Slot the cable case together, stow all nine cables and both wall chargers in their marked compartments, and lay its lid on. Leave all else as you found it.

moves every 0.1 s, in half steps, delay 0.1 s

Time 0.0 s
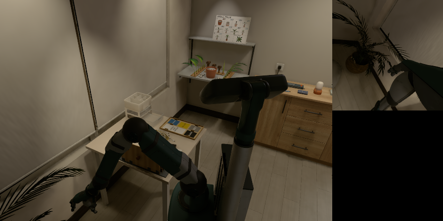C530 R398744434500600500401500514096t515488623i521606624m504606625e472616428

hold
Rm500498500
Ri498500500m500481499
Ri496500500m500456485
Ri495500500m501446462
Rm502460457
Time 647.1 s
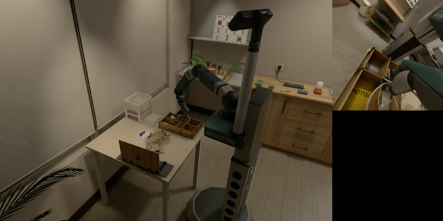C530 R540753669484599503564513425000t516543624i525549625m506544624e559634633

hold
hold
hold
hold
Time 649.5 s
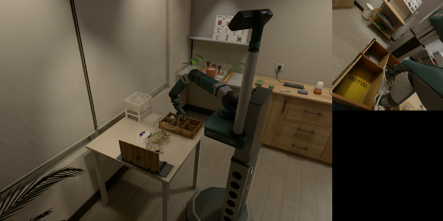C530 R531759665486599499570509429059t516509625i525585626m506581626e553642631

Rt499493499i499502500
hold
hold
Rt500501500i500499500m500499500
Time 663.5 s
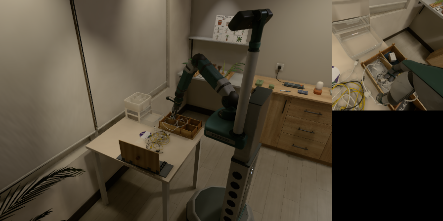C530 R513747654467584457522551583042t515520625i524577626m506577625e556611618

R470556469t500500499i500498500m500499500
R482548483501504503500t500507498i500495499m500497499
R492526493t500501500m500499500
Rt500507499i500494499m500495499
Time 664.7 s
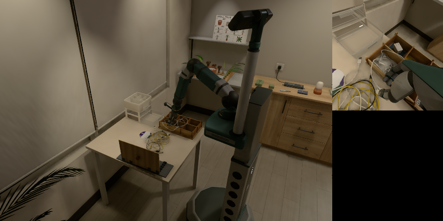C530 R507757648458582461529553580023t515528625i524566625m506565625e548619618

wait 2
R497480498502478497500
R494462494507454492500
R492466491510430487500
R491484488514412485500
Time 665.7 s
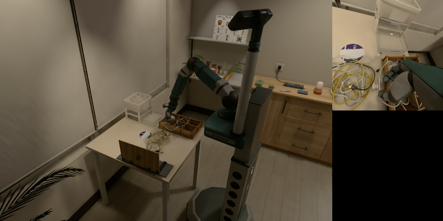C530 R506752645507590456465543583023t515528625i524566625m506565625e547616614

R490502478515398486500
R492502477515398486500
R495502476515398486500
R496502475513400486500
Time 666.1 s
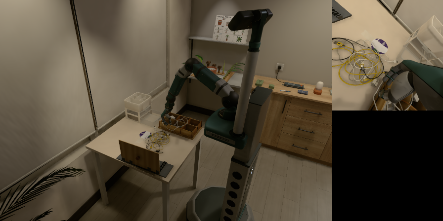C530 R506752641542590488418543538023t515528625i524566625m506565625e543616610

R498504476513400486500
R498504476514398487500
R500506477514398487500
R503508479514398487500
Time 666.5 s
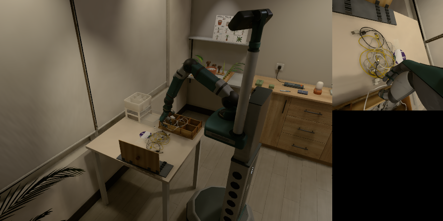C530 R505753638543585530416550480023t515528625i524566625m506565625e540616606

R506512482514398487500
R507520488513404489500
R508536502511432493500
R508548514506464494500
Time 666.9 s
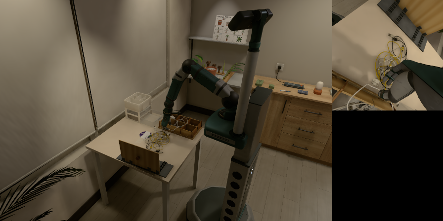C530 R506755636521578558445559440023t515528625i524566625m506565625e538616604

R504536514502486497500
R500516507
hold
hold
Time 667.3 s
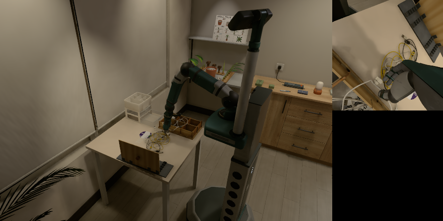C530 R506762638513577563458562434023t515528625i524566625m506565625e537622606

R502512508500502500500
R502524517500504500500
R502526520500504500500
R503520515500504500500
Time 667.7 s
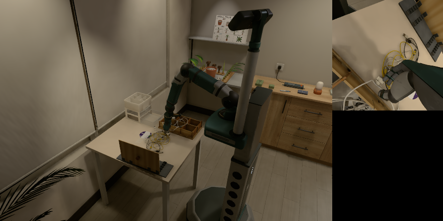C530 R506764640514576563457562434023t515528625i524566625m506565625e537624608

R501512510
hold
hold
hold
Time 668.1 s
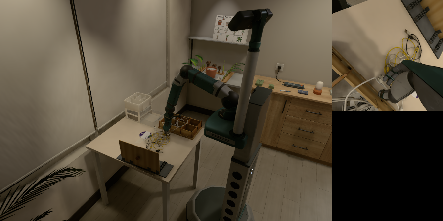C530 R507767642515577563456562435023t515528625i524566625m506565625e536627609

Rt500506500i500495500m500495500
hold
Rt500506500i500494500m500495500
Rt500505500i500494500m500495500
Rt500505500i500494500m500495500
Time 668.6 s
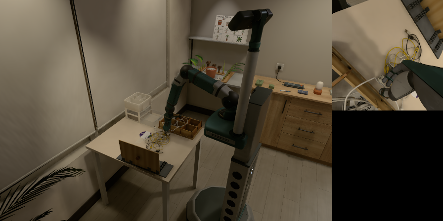C530 R507767642515577563456562435011t515534625i524560626m506560625e536627609

Rt500505500i500494500m500495500
Rt500505500i500494500m500495500
Rt500505500i500494500m500495500
Rt500507500i500493499m500494500
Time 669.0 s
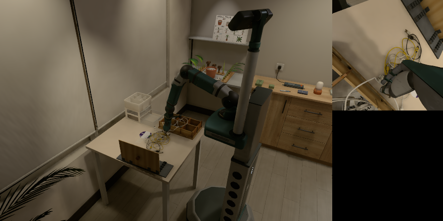C530 R507767642515577563456562435001t516539625i524554626m506555626e536627609

Rm500494499
Ri499497499m500497499
Rt500512496i498494498m499492497
Rt501519494i497492497m499490496
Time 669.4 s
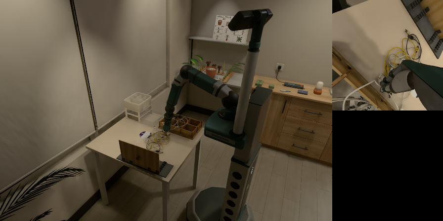C530 R507767642515577563456562435000t515539626i525550625m507552627e536627609

Rt501523492i497490496m498488494
R502496501t502522492
R500490500
R500484500m501491495
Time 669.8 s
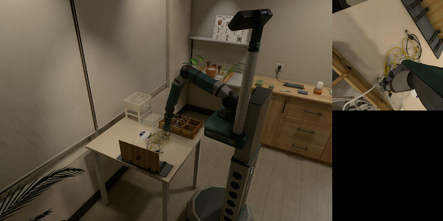C530 R507766642515576563456562435000t515544625i525547625m504548626e537626609

R501480498
R502482501
R500490500
hold
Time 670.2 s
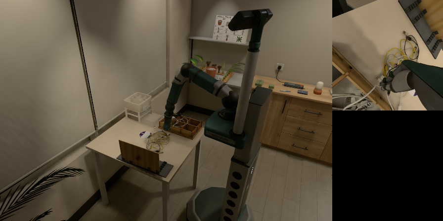C530 R507763642515576563456562435000t515544625i525547625m506548626e537624609

hold
hold
R516484509500490496500
R533470519499478490500
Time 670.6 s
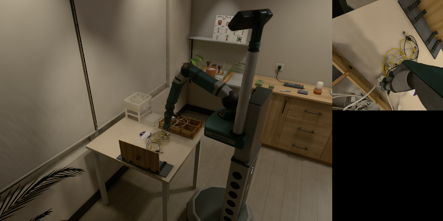C530 R508762643514576563458562434000t515544625i525547625m506548626e538623609

R546468529495460481500
R553478533489444475500
R557488538482432471500
R560496540472424472500
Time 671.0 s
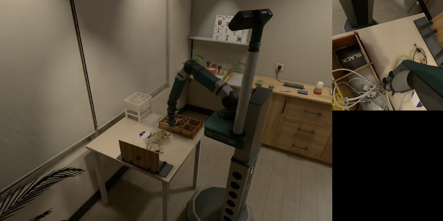C530 R518757649503579561495561421000t515544625i525547625m506548626e544619613

R562502541466422475500
R556506539460426481500
R538520529461448484500
R518536517465472484500
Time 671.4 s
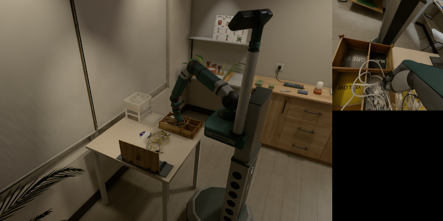C530 R528758655490591539540540417000t515544625i525547625m506548626e549623620

R503546506472488484500
R496550502478496482500
R495550501481500484500
R495546501483500485500
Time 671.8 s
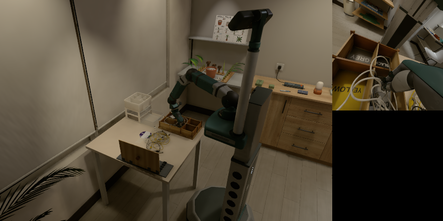C530 R529768656499598520550518415000t515544625i525547625m506548626e548639626

R497530501490500490500
hold
hold
R500500500500500500500
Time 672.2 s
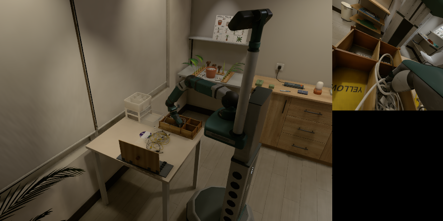C530 R529773656505599514551509414000t515544625i525547625m506548626e547652627

hold
hold
hold
hold
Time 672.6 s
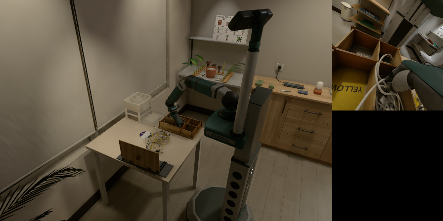C530 R529773656505599513551509414000t515544625i525547625m506548626e547652627

hold
hold
hold
hold
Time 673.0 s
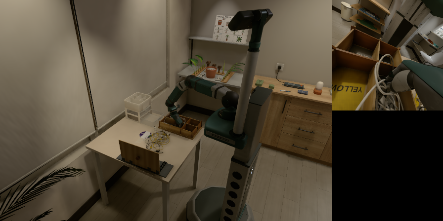C530 R529773656505599513551509414000t515544625i525547625m506548626e546652627

hold
hold
hold
hold
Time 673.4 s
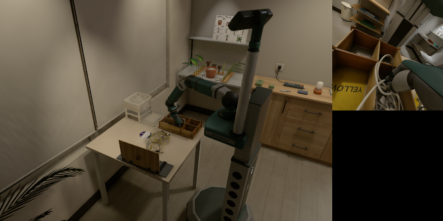C530 R529773656505599513551509414000t515544625i525547625m506548626e546652627

hold
hold
hold
hold
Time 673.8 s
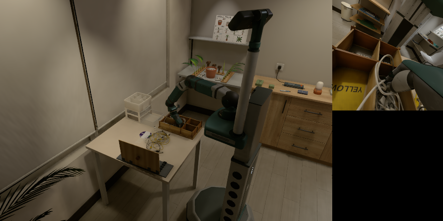C530 R529773656505599513551509414000t515544625i525547625m506548626e546652627

hold
hold
hold
R499500502i496493497
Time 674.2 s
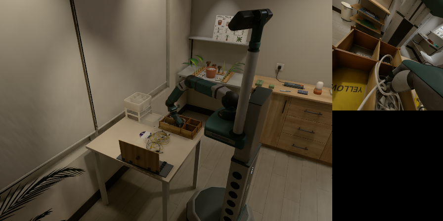C530 R529773656505599513551509414000t515544625i525547625m506548626e546652627

R497500505t501509496i498499499m500499497
R496500507t500492499i500512501m501514501
R496500507t500480500i500519501m500518501
R497498505t500477500i500518500m500520500
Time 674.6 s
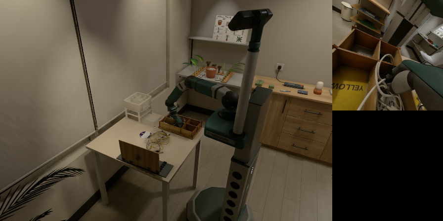C530 R528773657505599513551509414000t515543624i525554625m507555625e547653627

R497498505t500483500i499514500
R496496507i499506500m500507499
R496494507t500497500m500504500
R496492507
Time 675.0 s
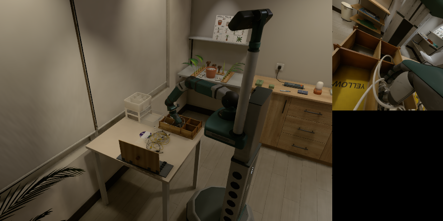C530 R528772659505599513550509414033t515523624i524570626m506572625e547654627

R497488505
R496482502m500499501
R496474502
R496466507500502500500t500501500m500498500
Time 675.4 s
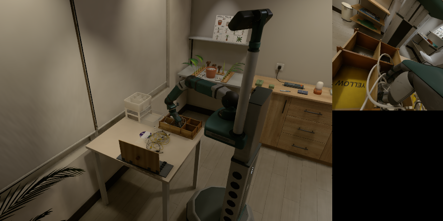C530 R527769659505599513551509414034t515522624i524570626m506572626e547651627

R494456515
R496446511
R497440505
R500458500
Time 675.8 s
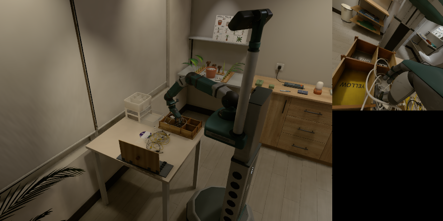C530 R526758662505599514550510414032t515523624i524570626m506571625e548644627

hold
hold
hold
hold
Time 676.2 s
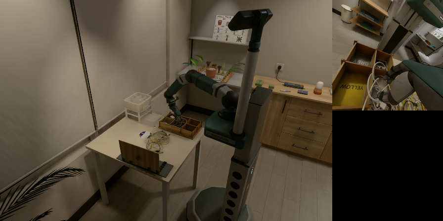C530 R526756662505599514550509414032t515523624i524570626m506571625e548642627

R500460500
R500424500503504499500
R501412503513522494500
R501430503524544486500
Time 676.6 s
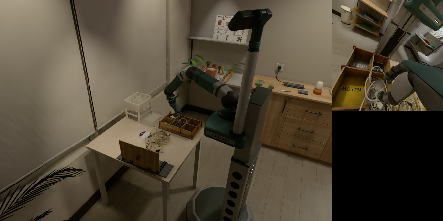C530 R526744662507598517545512411032t515523624i524570626m506570625e549632625

R500454507536566482500
R501476510542580480500
R503488511543590481500
R504492514541592485500
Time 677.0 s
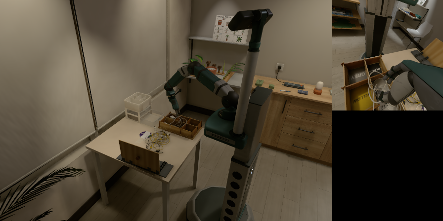C530 R527737664534588532498535406032t515523624i524570626m506570625e550625623

R504494516539594488500
R503496518536596491500
R505496519533598491500
R507496520531598495500
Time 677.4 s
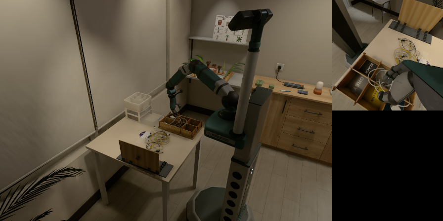C530 R528736667557578524452556433032t515523624i524570626m506570625e552622623

R509496521529598498500
R509494521527600502500
R510494519524600502500
R511492520522600506500
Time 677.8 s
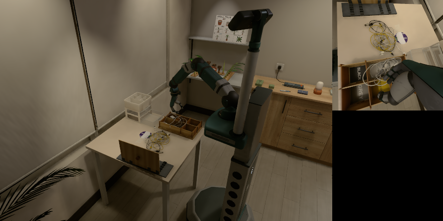C530 R530735670565576490424565500032t515523624i524570626m506570625e557618624

R514492520521600508500
R514492520519600511500
R515492518516600512500
R514494515513594514500
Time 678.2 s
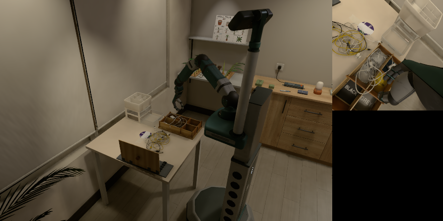C530 R532734673541583461442556558032t515523624i524570626m506570625e563612625

R508496509508562509500
R503498502
hold
hold
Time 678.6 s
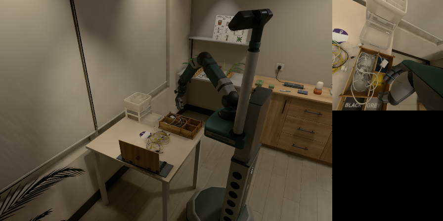C530 R533733674526586455458552574032t515523624i524570626m506570625e566610624

R518506489501540505500t500504500i500496500m500496500
R534512478501582510500
R540512470501600514500
R541512469501602514500t500503499i500497499m500498499
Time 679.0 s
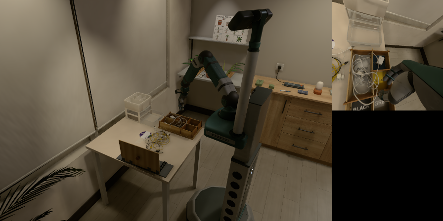C530 R536735671504587450485550585026t515526624i524567626m506567625e568607624

R540514468500602516500t500501500i500499500m500499500
R541516466499602518500t500503499i500497499m500498499
R542516464499602518500t500508498i499495499m500495499
R541516461498600520500t500498500i500501500m500501500
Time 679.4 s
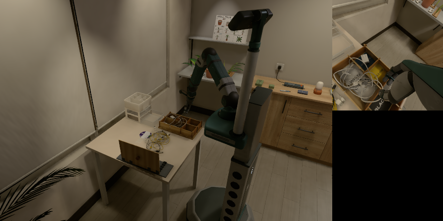C530 R543738664460584464540552576020t516529623i524564625m506565624e573602622

R540518459497600521500t500501500i500500501m500499500
R539520458496600523500t500496502i501503501m500503501
R535524460496600523500
R526532464496594523500
